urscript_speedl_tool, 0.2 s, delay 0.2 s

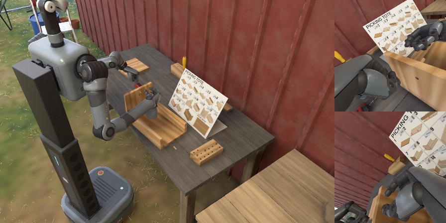R -138 1052 1424, -59 -1 81, 79 22 57, 7, tips 16 29 124, 25 63 125, 6 44 75, -13 40 66. L -238 1065 1512, 5 97 -25, -98 0 -22, 0, tips 38 -63 102, 25 -44 64, 6 -40 65, -13 -37 59. Base. Camera 2048, -1 66 76, 100 1 0

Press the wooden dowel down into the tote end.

speedl(in_tool([-0.034, -0.038, 0.008, 0.09, -0.02, 0.00]), a=5) # right
rq_move(236) # right
set_thumb([0.000, 0.000, 0.000]) # right
set_index([0.000, 0.000, 0.000]) # right
set_middle([0.000, 0.000, 0.000]) # right
set_ring([0.000, 0.000, 0.000]) # right
speedl(in_tool([0.044, 0.016, 0.033, 0.02, 0.00, -0.08]), a=5) # left
rq_move(255) # left
set_thumb([0.000, 0.000, 0.000]) # left
set_index([0.000, 0.000, 0.000]) # left
set_middle([0.000, 0.000, 0.000]) # left
set_ring([0.000, 0.000, 0.000]) # left
set_base([0.000, 0.000, 0.00])
